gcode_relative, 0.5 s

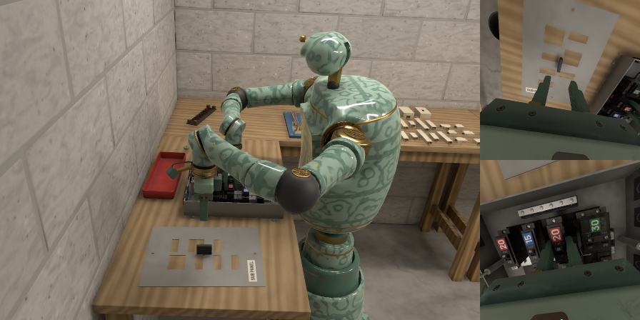R 384 18 919, -1 22 -98, 100 1 -1, 23. L 453 302 1012, 1 0 -100, 5 -100 0, 36. Base. Camera 380 1212 1661, -2 -88 -47, -100 0 4

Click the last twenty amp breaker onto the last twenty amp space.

T1 G91 G1 X0.2 Y-1.0 Z-12.7 A0.0 B0.0 C0.0 S13.2
